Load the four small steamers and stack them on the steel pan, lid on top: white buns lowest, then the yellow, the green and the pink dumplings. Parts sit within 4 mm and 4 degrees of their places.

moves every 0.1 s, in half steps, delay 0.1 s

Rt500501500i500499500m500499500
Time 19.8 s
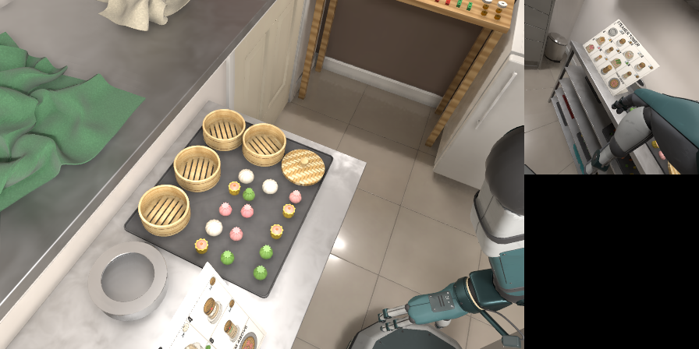C555 R590712307500600499400500499096t515488623i521606624m504606625e576582310

R492494509500506503500t500512501i500488501m500488500
R480488524497514505500t500511501i500487501
R469480541496522508500t500515501i500487501m500488500
R459472557495528509500t500512500i500488500m500488500
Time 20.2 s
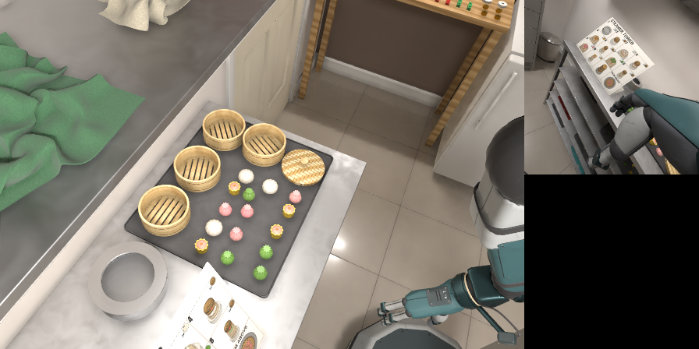C555 R586710311497600498400497508079t515500624i521593625m504595625e577579316

R457468568494534512500t500513500i500488500m500488500
R458466575493536513500t500513500i500490500m500488500
R460466581494536515500t500512500i500489500m500488500
R464466586496536514500t500510500i500488500m500488500
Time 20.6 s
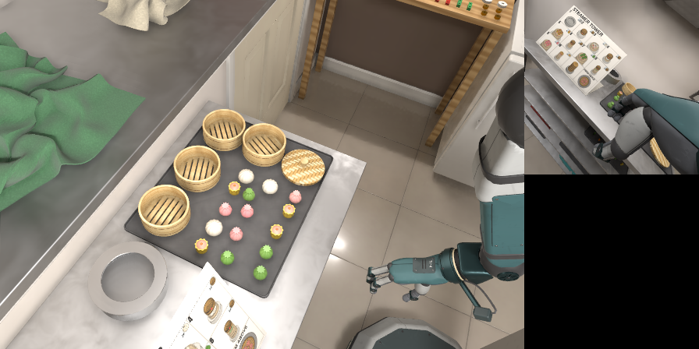C555 R577703325487599495406489533050t515515625i521579626m504580625e582571330

R469466589494536512500t500509500i500488500m500488500
R472466592494536512500t500509500m500488500
R476466597494536512500t500509500i500494500m500495500
R481464600496536514500t500503500i500496500m500495500
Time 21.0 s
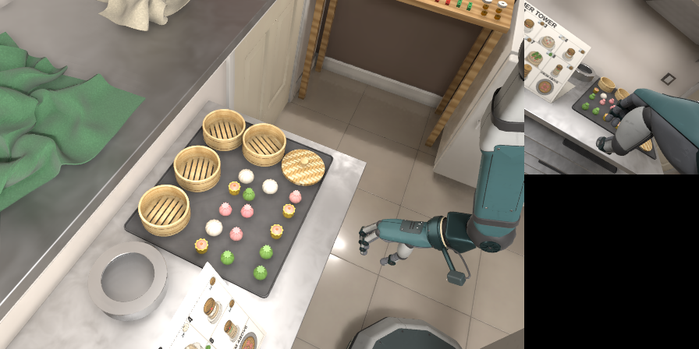C555 R570696344477597495419483556027t515525625i521567626m504567626e590564342

R488464605494536512500t500504500
R492464607494536512500t500504499i500495499m500496499
R494464610494536512500t500501500i500499500m500499500
R500464611493534511500t500501500
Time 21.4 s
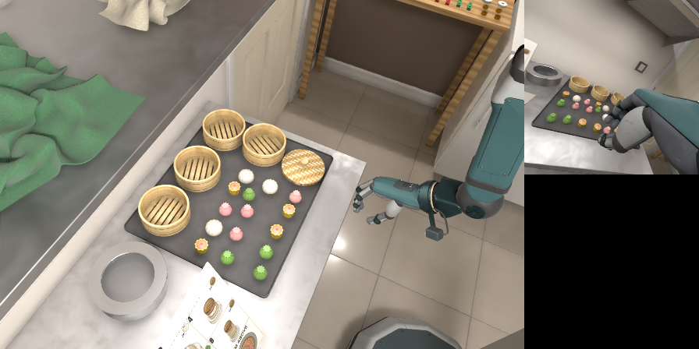C555 R567688366467594497438480576019t515530624i521563625m504564625e600557352

R503464611493534511500i500502500
R507464610490534510500
R511464609490534510500
R514462610492532509500
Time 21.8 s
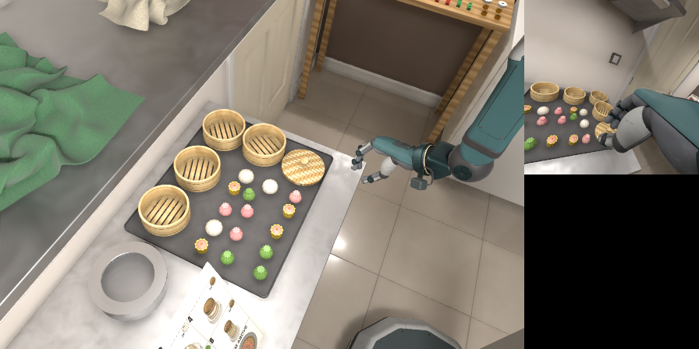C555 R567680388459591500460482590020t515529624i521565625m504564626e610551358

R517462610489532509500
R517460610488532507500
R521458609486530509500
R521456609485530507500
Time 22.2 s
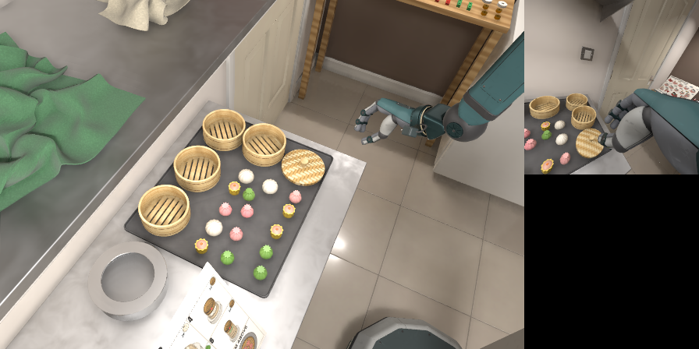C555 R570672411454589502482489598020t515529624i521565625m504564626e619546361

R522452606482530507500
R519448603481530505500
R518444596478530505500
R516440590475528505500
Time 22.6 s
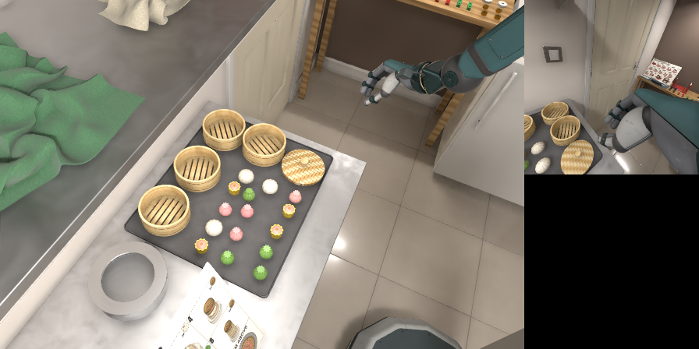C555 R573661432450587499504503600020t515529624i521565625m504564626e627543363

R510438579474526503500
R504436569473524501500
R501442548474520500500
R498450532479516499500
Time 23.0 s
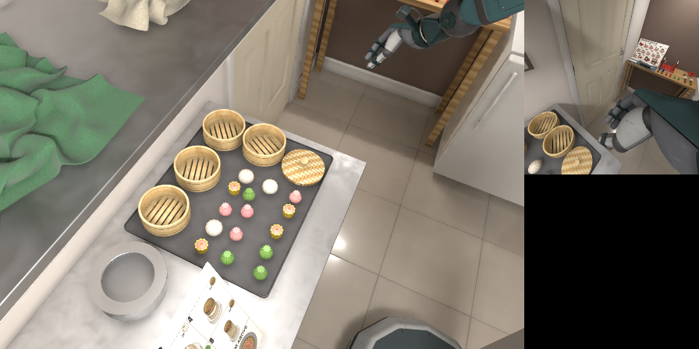C555 R574648445448585492522522595020t515529624i521565625m504564626e630541363

R498466517486508499500
hold
R501498502
R501500502500500500500
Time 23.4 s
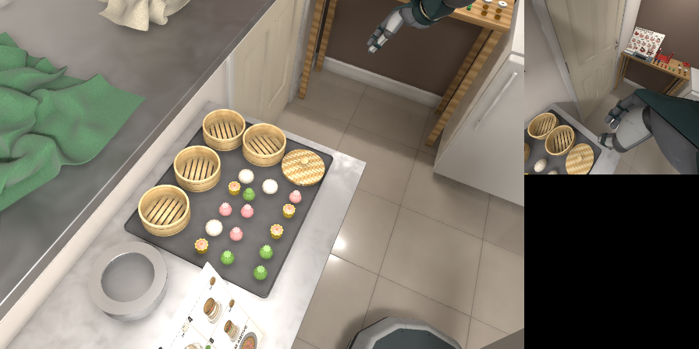C555 R573644447448585489525528593020t515529624i521565625m504564626e631541363

R500500500
hold
R500504500
R500510500e500508500
R500518500e500518500
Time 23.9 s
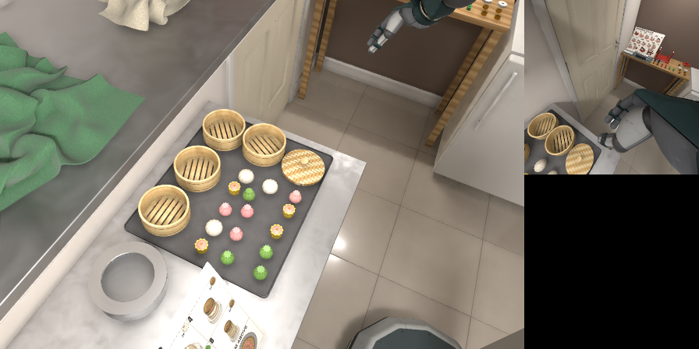C555 R573644447448585489526528593020t515529624i521565625m504564626e631542363

R500526500e502528499
R500534500e502536499
R500542500e500542500
R500550500e498546501
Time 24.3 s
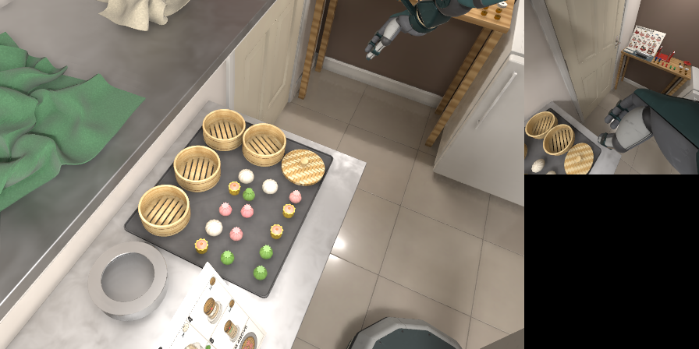C555 R573651447448585489526528593020t515529624i521565625m504564626e631549363

R500554500e498548504
R500552500e500546503
R500544500e500542500
R500540500e500542500
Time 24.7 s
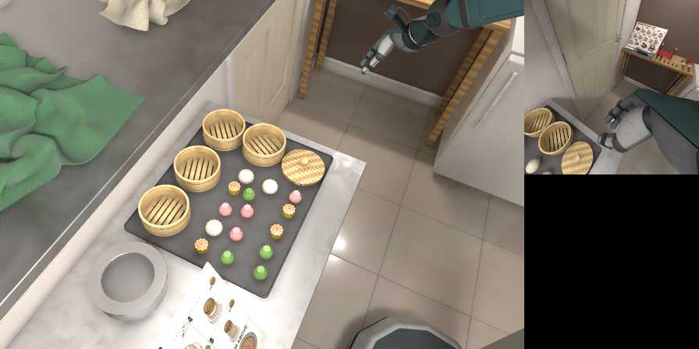C555 R573662447448585489526528593020t515529624i521565625m504564626e630559364

R500542500e500542500
R500540500e500542500
R500542500e500542500
R502540499e502542499
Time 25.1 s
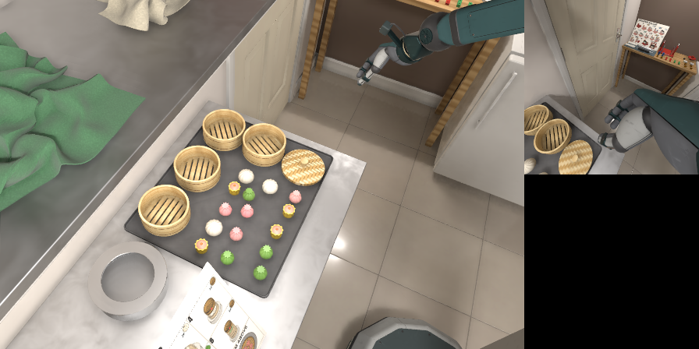C555 R573670447448585489526528593020t515529624i521565625m504564626e630568364

R502544499e500544500
R500542500e500544500
R500544500e500544500
R500542500e500544500
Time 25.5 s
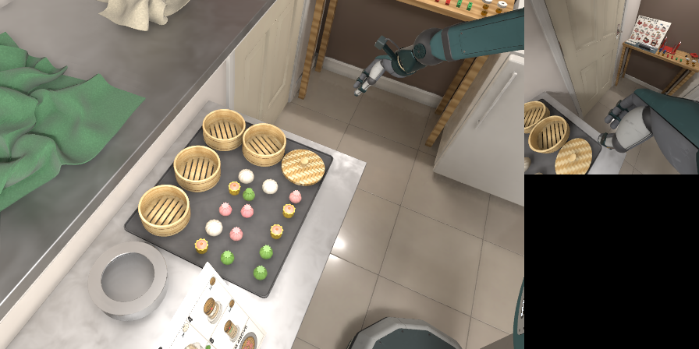C555 R573680447448585489526528593020t515529624i521565625m504564626e630577363

R500544500e500544500
R500544500e500544500
R500542500e500544500
R500542500e500542500
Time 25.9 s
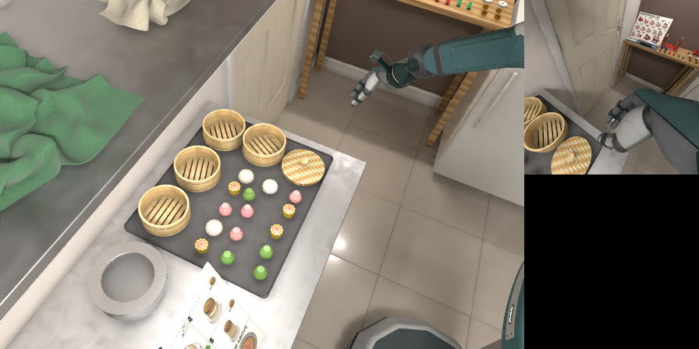C555 R573689447448585489526528593020t515529624i521565625m504564626e630586363

R500542500e500542500
R500544500e500542500
R500542500e500542500
R500542500e500542500
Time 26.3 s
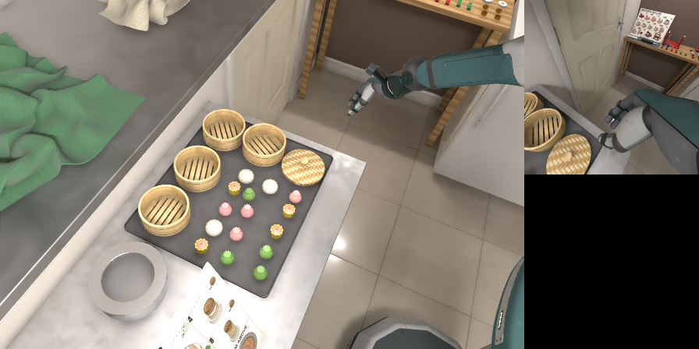C555 R573698447448585489526528593020t515529624i521565625m504564626e630595364

R500540500e500542500
R500542500e500542500
R500540500e500542500
R500540500e500542500
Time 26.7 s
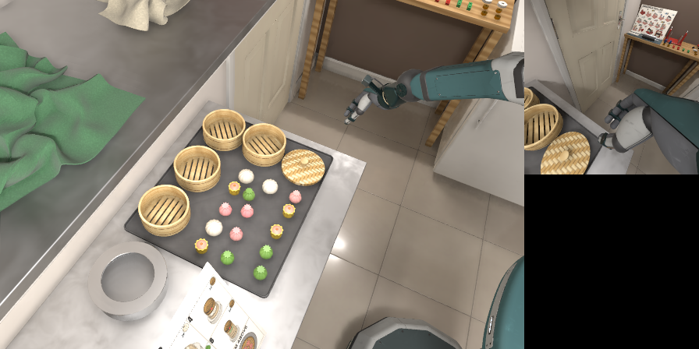C555 R573707447448585489526528593020t515529624i521565625m504564626e630604364

R500536500e502540499
R500530500e502536496
R500522500e502528496
R500512500e502516499
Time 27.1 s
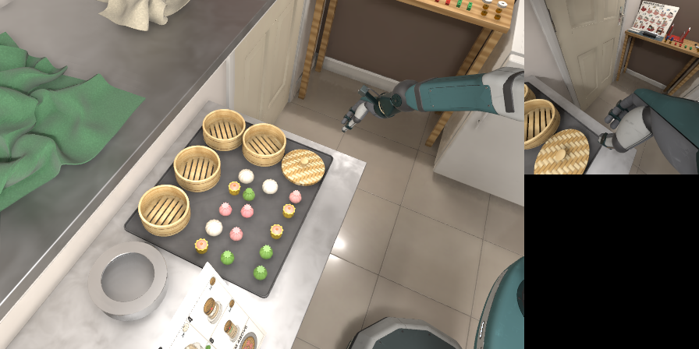C555 R573714447448585489526528593020t515529624i521565625m504564626e631611363

hold
hold
hold
B507500502
